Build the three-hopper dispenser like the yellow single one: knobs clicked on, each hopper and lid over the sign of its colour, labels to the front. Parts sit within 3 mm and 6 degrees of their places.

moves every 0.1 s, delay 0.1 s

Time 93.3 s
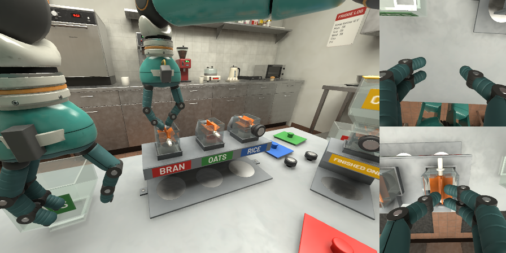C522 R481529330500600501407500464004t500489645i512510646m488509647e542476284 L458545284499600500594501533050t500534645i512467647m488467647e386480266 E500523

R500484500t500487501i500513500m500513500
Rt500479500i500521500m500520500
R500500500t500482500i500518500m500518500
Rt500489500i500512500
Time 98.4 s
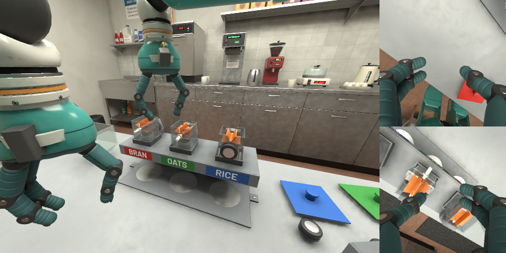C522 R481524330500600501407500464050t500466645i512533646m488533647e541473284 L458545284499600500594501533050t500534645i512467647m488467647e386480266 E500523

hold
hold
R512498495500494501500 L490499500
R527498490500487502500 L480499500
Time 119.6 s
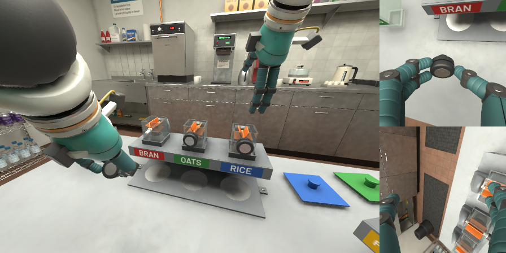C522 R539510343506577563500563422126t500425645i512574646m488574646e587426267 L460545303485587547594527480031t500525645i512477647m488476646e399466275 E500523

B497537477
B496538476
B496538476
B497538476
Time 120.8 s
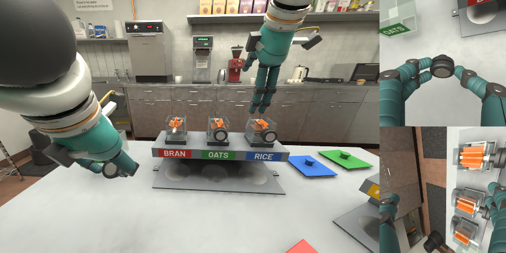C522 R539510343506577563500563422126t500425645i512574646m488574646e587426266 L460545303485587547594527480031t500525645i512477647m488476646e399466275 E500523

B498519488
B498516490
B499512492
B499509494
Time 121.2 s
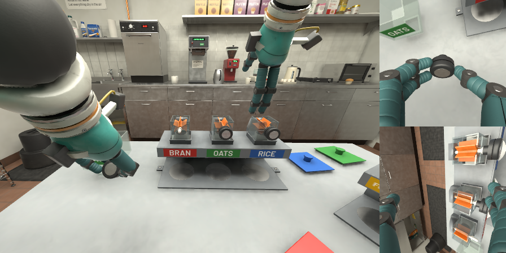C522 R539510343506577563500563422126t500425645i512574646m488574646e587426266 L460545303485587547594527480031t500525645i512477647m488476646e400466275 E500523

hold
hold
hold
hold
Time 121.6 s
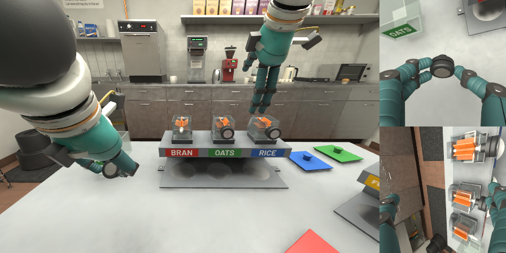C522 R539510343506577563500563422126t500425645i512574646m488574646e587426267 L460545303485587547594527480031t500525645i512477647m488476646e400466275 E500523

hold
hold
L510498507506500502500
L522496515511500503500
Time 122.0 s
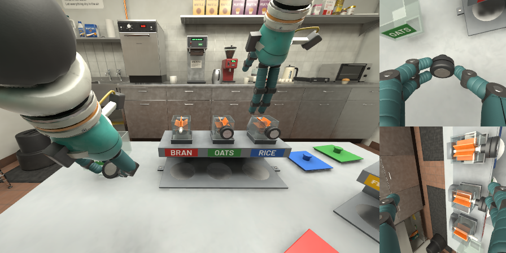C522 R539510343506577563500563422126t500425645i512574646m488574646e587426266 L460545303485587547594527480031t500525645i512477647m488476646e399466275 E500523

L533496521516500505500
L539496525521500507500
L543496526523500507500e563513517
L543496524522500506500e568502512
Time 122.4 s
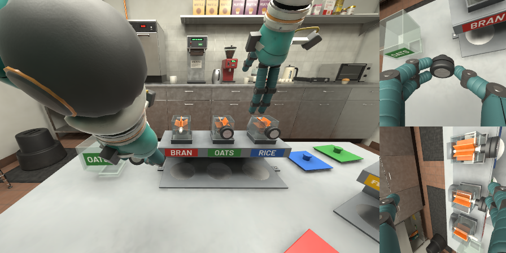C522 R539510343506577563500563422126t500425645i512574646m488574646e587426266 L473543312479572566592538487031t500525645i512477647m488476646e417471283 E500523

L539496522520500506500e567492506
L531497520516500505500e558490500
L522498518512501503500e544491497
L514499514509501502500e531493496
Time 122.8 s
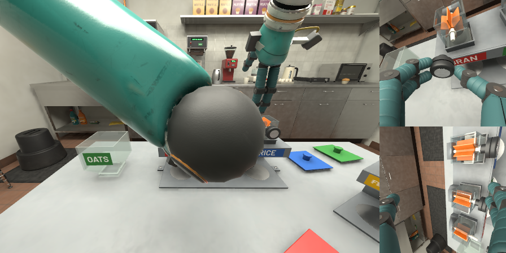C522 R539510343506577563500563422126t500425645i512574646m488574646e586426266 L489541322473548584588548501031t500525645i512477647m488476646e445469286 E500523

L506500508e516497498
hold
hold
L500500500500500500500
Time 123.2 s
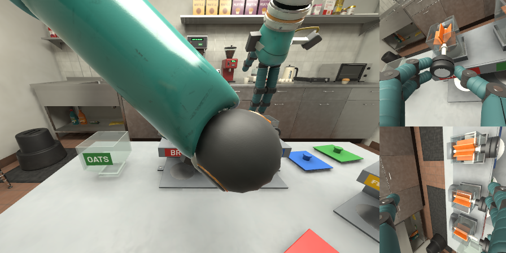C522 R539510343506578563500563422126t500425645i512574646m488574646e587426267 L493541327473540588587550504031t500525645i512477647m488476646e453467285 E500523

hold
hold
L499500501500502501500
L499501502501504501500
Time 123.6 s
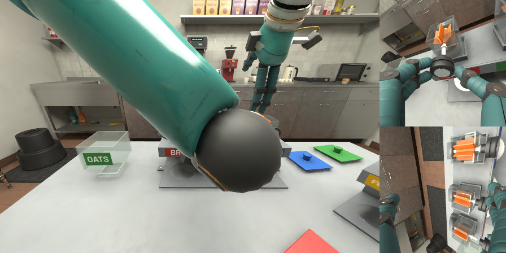C522 R539510343506577563500563422126t500425645i512574646m488574646e587426266 L493541327473540588587550504031t500525645i512477647m488476646e454467285 E500523

L499501504501503500500
L500500505
L500500506
L500500506
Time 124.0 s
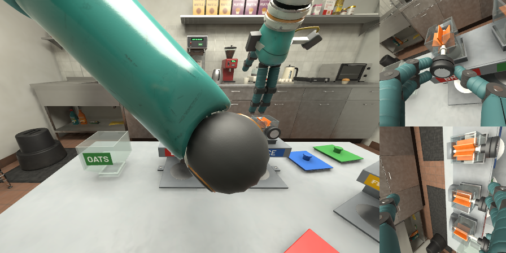C522 R539510343506577563500563422126t500425645i512574646m488574646e587426266 L493541328476539589587550501031t500525645i512477647m488476646e453467285 E500523

hold
hold
L500500500
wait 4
L500501500
hold
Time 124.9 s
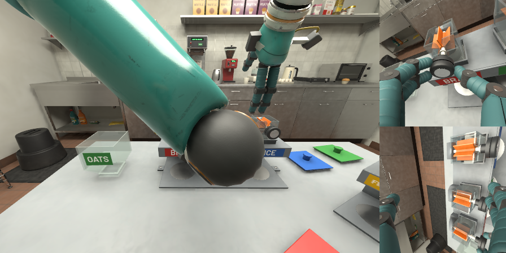C522 R539510343506577563500563422126t500425645i512574646m488574646e587426266 L493541330476539589587550501031t500525645i512477647m488476646e452467285 E500523

hold
hold
L500500504502501501500t500482494i500515495m500514496
L501501509503501501500t500468485i500526489m500525491
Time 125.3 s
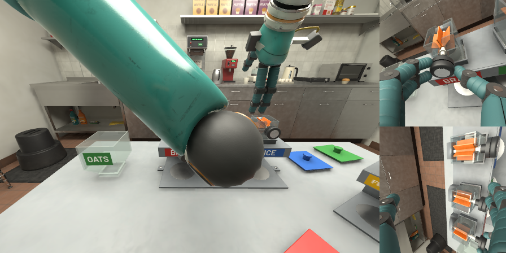C522 R539510343506577563500563422126t500425645i512574646m488574646e587426267 L493541330476539589586550501031t500524645i512477646m488476646e452467285 E500523

L501501511502500500500t500460476i500533484m500533485
L500500512t500460476
L499500512i500534484m500534485
L499499514t500462478
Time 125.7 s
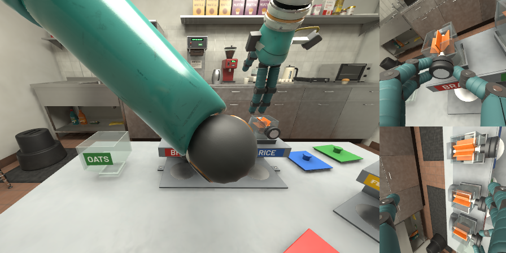C522 R539510343506577563500563423126t500425645i512574646m488574646e587426267 L493542333476537590586551502028t500522644i512477646m488477646e453468285 E500523

L499499516t500461477i500533485
L499499518
hold
L498500516501500503500
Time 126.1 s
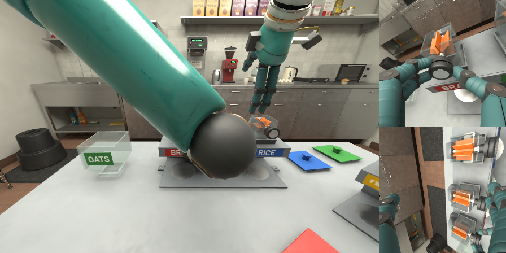C522 R539510343506577563500563423126t500425645i512574646m488574646e587426267 L493542335476537590586551502028t500521643i512477646m488477646e453468286 E500523

L498500511502500517500
L499501507502501533500
L499502505501500541500
L499502503500500539500
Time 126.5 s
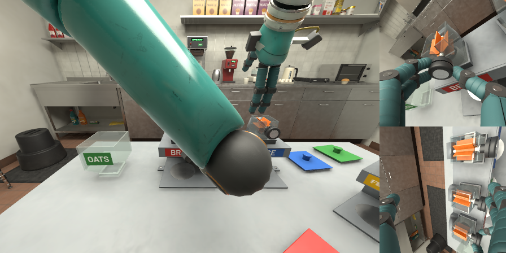C522 R539510343506577563500563422126t500425645i512574646m488574646e587426267 L493542334467526590565576502028t500521643i512477646m488476646e461470283 E500523

L499500504500500524500
L499499504500500509500
hold
hold
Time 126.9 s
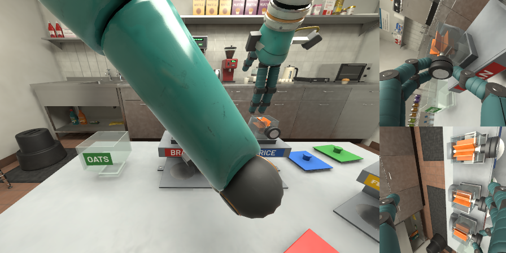C522 R539510343506577563500563422126t500425645i512574646m488574646e587426267 L493542333460516590541591502028t500521643i512477646m488476646e471474280 E500523

R512494495498500500500 L499499503t500470485i500527490m500527489
R525489488496500500500 L499499502t500489497i500510498m500510498
R537485482495500501500 Lt500501500i500499500m500499500
R545484478493501501500e544500468 Lt500502500i500498500m500498500
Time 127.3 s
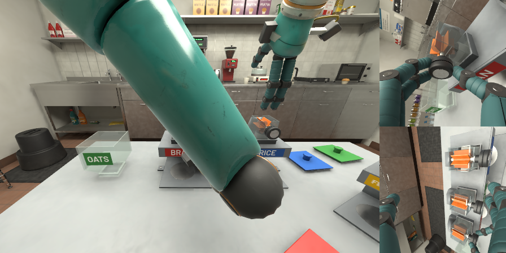C522 R546506339506580560500560420126t500425645i512574646m488574646e592424263 L493542333460516590540591502029t500522644i512476647m488476647e471473280 E500523

R549481476492501501500e545504464 Lt500502500i500497500m500497500
R551481475491500501500e541505461 L499500500t500503500i500497500m500497500
R550480475492500501500e535504460 L499500494i500497500
R550480474492501500500 L500500488
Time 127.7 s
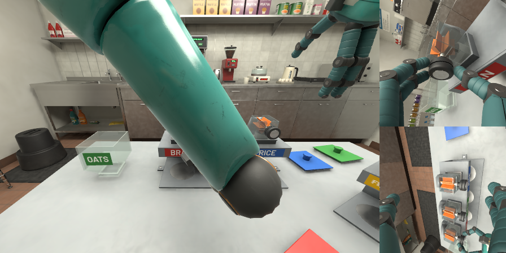C522 R568498328505586550498550414126t500425645i512574646m488574646e611426247 L493542333460515591540591502036t500526644i512472647m488472647e471474279 E500523

R550481473491501500500 L500501481m500498500
R550480474492500500500 L499498478501498499500t500505501i500497500m500496500e506495497
R551484474493500500500 L491498482500491492500t500514501i500488500m500488500e501495498
R552487474493500500500e520521470 L482497489500483484500t500522501i500480500m500481500e495491501
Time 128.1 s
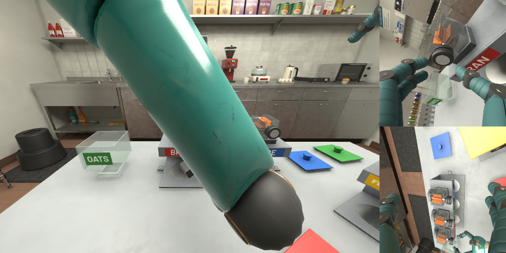C522 R590490316504592540498540408126t500425645i512574646m488574646e624430230 L492542325458516589542591503043t500529644i512470647m488469647e472472279 E500523

R553493475492501500500 L473496494501477479500t500526501i500475500m500475500e486488506
R554501475492501500500 L466495496501475477500t500526501i500473500m500473500e479483508
R553507477493501501500 L463492500501475477500t500524500i500477500m500478500e471479509
R551514477493501501500 L463490503501475477500t500516500i500482499m500483499e468474507
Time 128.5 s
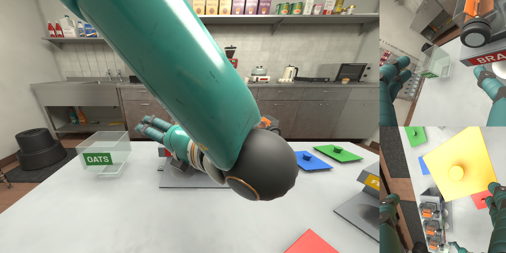C522 R613488305503596529497530405126t500425645i512574646m488574646e631439217 L479540322438532572564573523105t500561646i512439647m488439648e466467281 E500523

R548527479492500500500 L463494506500475477500t500510499e463478507
R546533482493500500500 L465493511500475477500
R543538483494501500500 L467496515500474477500
R539541483494501500500 L468498517501474477500t500501500
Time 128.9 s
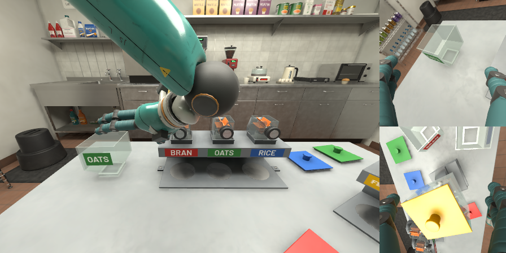C522 R634500296501598519496519402126t500425645i512574646m488574646e634446210 L463538325431555546572548550126t500574646i512426646m488426647e450458284 E500523

R536543483494500500500 L469500519501475477500
R533545484494500500500 L469502520501476477500
R530547484494501500500 L470503520501476477500
R527547485494501500500 L471504520501475476500e461511495
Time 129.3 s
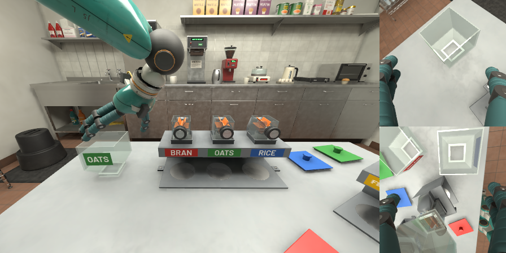C522 R650520288500600509495509401126t500425645i512574646m488574646e635448210 L450539333441578522560524577126t500575646i512426646m488426647e431458284 E500523

R522543487495500500500e501504515 L471504520501475476500
R517537490496500500500e501508515 L470505520501475477500
R513529492496500500500 L473505519501476478500
R509520495 L475505516501477478500
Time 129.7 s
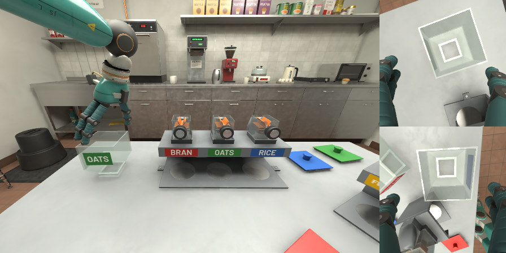C522 R659538283500600502495502400126t500425645i512574646m488574646e635449216 L438541341467594504531506595126t500575646i512426646m488426647e415462282 E500523

R504511497499500500500 L479504513501480481500
R501504498 L483504510501484484500
L489503507501487488500
L492502504500490491500
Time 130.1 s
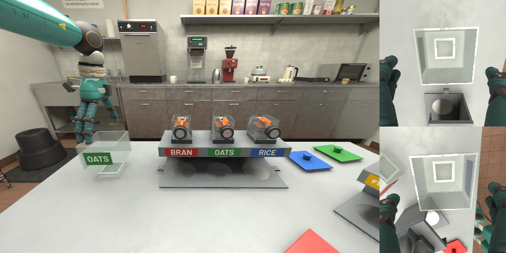C522 R660542282499600500495500400126t500425645i512574646m488574646e635450219 L430543346494600500503500600126t500575646i512426646m488426647e407467279 E500523

L497501502500495495500
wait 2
L500500500
R500501500
R501510499500501500500
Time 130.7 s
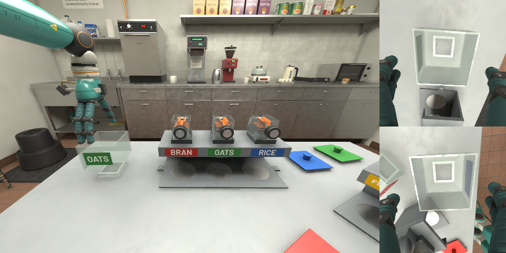C522 R660542282499600500495500400126t500425645i512574646m488574646e635450219 L429543347500600500496500600126t500575646i512426646m488426647e405469278 E500523

R502520497499501500500t500505500i500495500m500495500
R502523498t500505502i500496502m500496502
R501520499t500503500i500497500m500497500
R500515500t500509500i500490500m500490500
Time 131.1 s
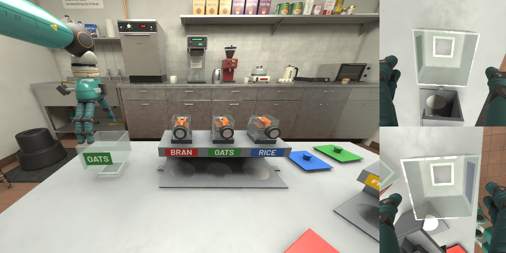C522 R661549281499600499494499400125t500429646i512571647m488570647e634452223 L429543347500600500496500600126t500575646i512426646m488426647e405469278 E500523

R500510500t500510499i500490499m500490499
R500505500t500509499i500490499m500490499
Rt500507500i500496500m500501500
Rt500499502i500498501m500498501
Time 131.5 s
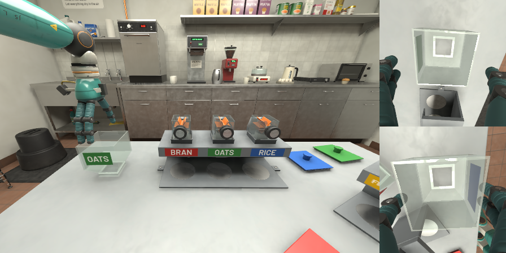C522 R661554281499600499494499400107t500437645i512561646m488561646e634454225 L429543347500600500496500600126t500575646i512426646m488426647e405469278 E500523

Rt500506503i500493502m500492502
R500495500t500513503i500486502m500485502e501501495
R500489500t500515502e502500490
R500481500t500518501i500486501m500485501e502495489
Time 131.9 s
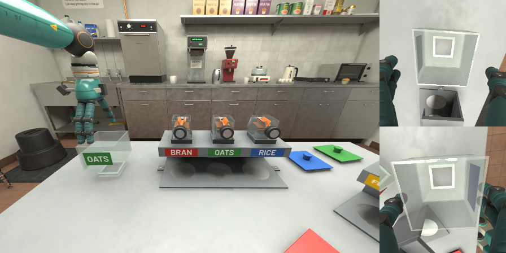C522 R661553281499600499494499400106t500437647i512560647m488560647e634454224 L429543347500600499496501600126t500575646i512426646m488426647e405469278 E500523

R498473499
R490465495i500486501
R481458490
R474455486
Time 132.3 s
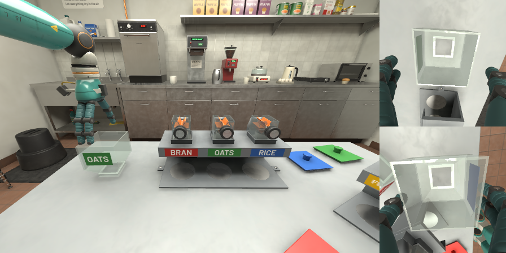C522 R659542280499600499494499400105t500437646i512559647m488559647e635451217 L429543347500600499496501600126t500575646i512426646m488426647e405469278 E500523

R469455484500499500500
R465456484
R463457484
R461458484
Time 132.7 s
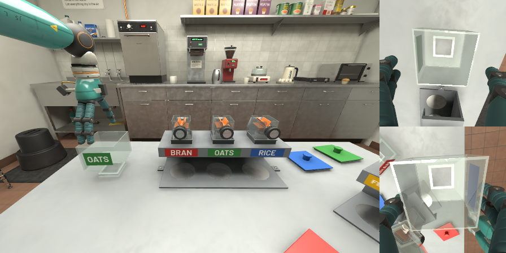C522 R646522273500600500495500400105t500437646i512559647m488559647e635449200 L429543347500600500496500600126t500575646i512426646m488426647e405469278 E500523

R459459485e499504482
R458461487
R457461490500499501500
R455462494
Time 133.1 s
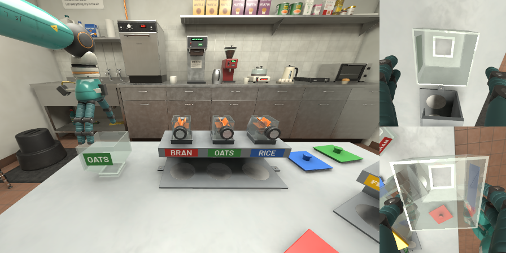C522 R629504266501600500495500400105t500437646i512559647m488559647e635450191 L429543347500600500496500600126t500575646i512426646m488426647e405469278 E500523

R453463499499499501500
R452465504
R452466509
R452469516
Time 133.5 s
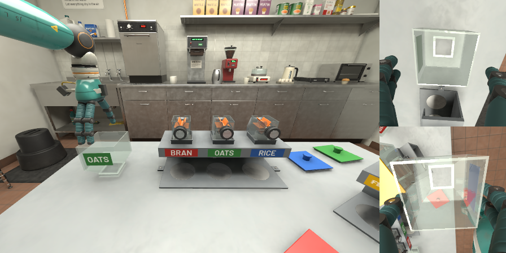C522 R609488265502600500496500400105t500437646i512559647m488559647e635448197 L429544347500600499496500600126t500575646i512426646m488426647e405469278 E500523

R454474523499499501500
R457483533
R462492542500499501500e482481551
R468500548
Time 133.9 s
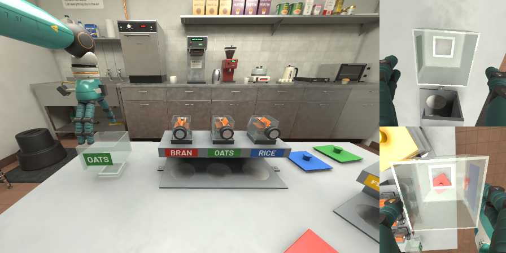C522 R590477275501600499497499400105t500437646i512559647m488559647e632441217 L429544347500600500496500600126t500575646i512426646m488426647e405469278 E500523

R474505551
R477511553
R480513554501499500500
R481515554e472500542
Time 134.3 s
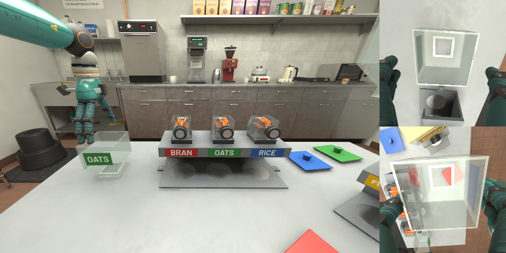C522 R577479297501600499497499400105t500437646i512559647m488559647e622435239 L429543347500600500496500600126t500575646i512426646m488426647e405469278 E500523

R482517553501499500500e470503540
R482519552e468507540
R483522552e466511539
R482523551501499500500e463514537
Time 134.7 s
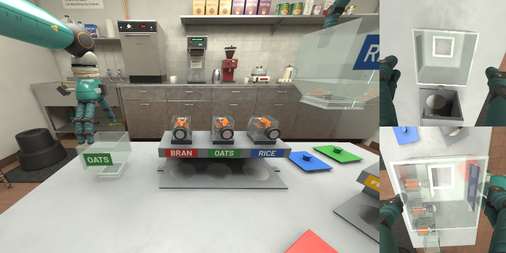C522 R568486320501600499498499400105t500437646i512559647m488559647e608437258 L429544347500600500496500600126t500575646i512426646m488426647e405469278 E500523

R482521548
R484520541
R486518534
R490513526
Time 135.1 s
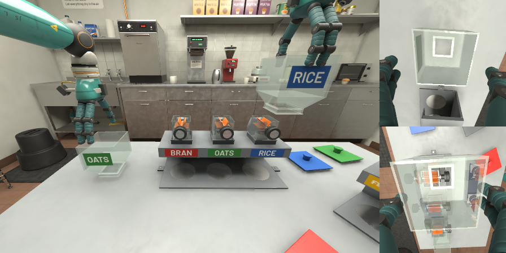C522 R560496340500600499499499400105t500437646i512559647m488559647e591443273 L429543347500600500496500600126t500575646i512426646m488426647e405469278 E500523

R493510519
R496505510
hold
hold
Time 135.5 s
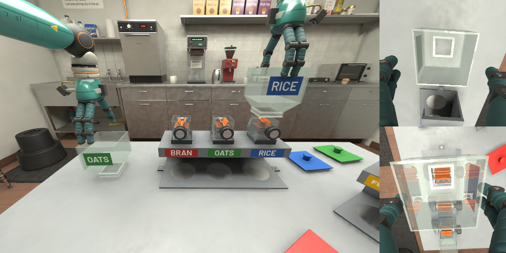C522 R556500349500600499499499400105t500437646i512559647m488559647e581448279 L429544347500600500496500600126t500575646i512426646m488426647e405469278 E500523

hold
R500505499 L500510501
R500509499499500500500 L499520502500501500500t500496500i500505500m500504500
R501511499 L499523502t500497501i500503501m500502501
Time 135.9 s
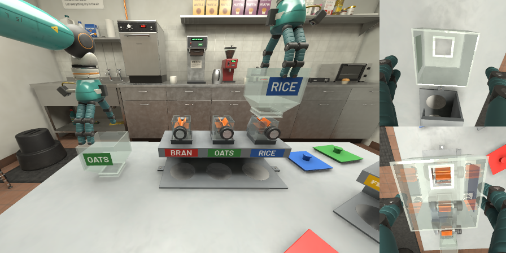C522 R556501349500600500499500400105t500437646i512559647m488559647e581448279 L429545347500600500496500600126t500575646i512426646m488426647e406470278 E500523

R500509500 L500519501t500492502i500506502m500506502
R500507500 L500514500t500494500i500506500m500506500
R500506500 L500510500t500491499i500510499m500510499
R500504500 L500505500t500493499i500509499m500508499
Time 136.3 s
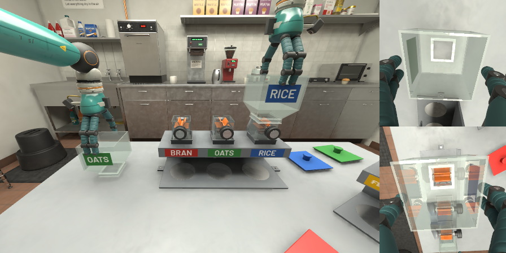C522 R556505349500600499499499400105t500437646i512559647m488559647e582450279 L429554348500600499497501600118t500567647i512433648m488433648e407475279 E500523

R500502500 Lt500493499i500508499m500508499
R500501500 Lt500500501i500501500m500501500
Lt500495502i500505501m500504501
Lt500487503i500510502m500509502
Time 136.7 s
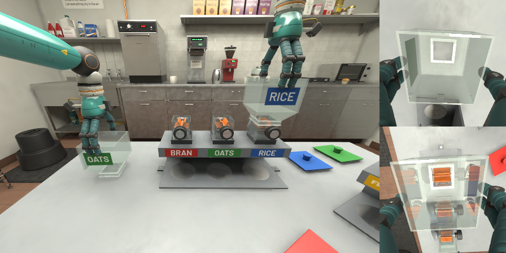C522 R556507349500600499499499400105t500437646i512559647m488559647e582451279 L429555348500600500497500600107t500564646i512439646m488439647e408476279 E500523

R500500500 Lt500484502i500513502m500512502
Lt500483501i500516501m500515501
Lt500483501
R500501500t500509502i500493501m500493501 L500498500m500515501
Rt500501500i500500501m500500501 L500493500
Rt500499500i500501500m500501500 L500484501
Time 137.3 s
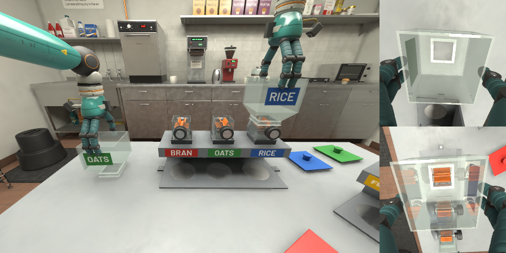C522 R556507349500600499499499400105t500437646i512559647m488560647e582451279 L429555348500600500497500600105t500563646i512441647m488441647e407476279 E500523

R500498500t500497500i500502500m500502500 L500475501
R500494500t500496500i500503500m500503500 L509471499
R500489500t500493500i500508500m500508500 L525472496
R500484500t500493500i500509500m500509500 L539473494
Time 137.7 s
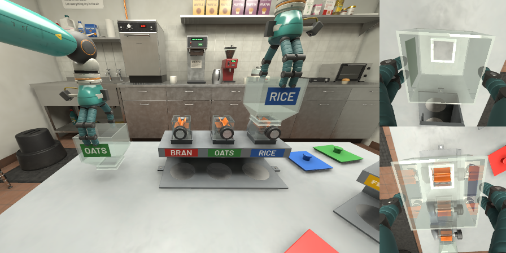C522 R556505349500600499499499400112t500434646i512562647m488562647e582450279 L430546347500600500497500600105t500563646i512441646m488441647e406471279 E500523

R500477500 L544474493
R509477493500503500500t500496500i500505500m500505500 L543476494
R524484480500510500500t500498500 L537478494
R537490471500515500500 L530482495
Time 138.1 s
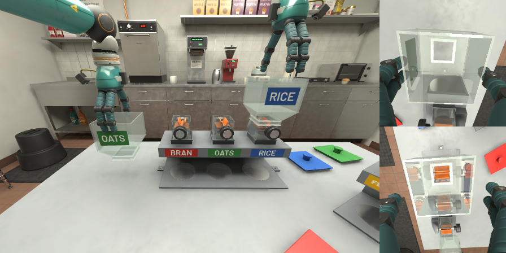C522 R558497348501600499498499400126t500426646i512572647m488572647e582446278 L448534345500600500497500600105t500563646i512441647m488441647e412464281 E500523

R543493466500515500500 L523485496
R544495464499514500500 L514491498
R544495463499514500500 L505496499
R544496463500514500500e539493461
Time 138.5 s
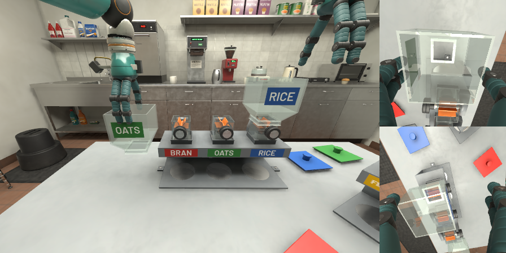C522 R575493334501600499476499403126t500425646i512574647m488574647e603442265 L458528343500600500497500600105t500563646i512441647m488441647e416461282 E500523

R545496463500513500500e535494460
R545497463499513500500
R544499464499513500500
R544499464500513500500
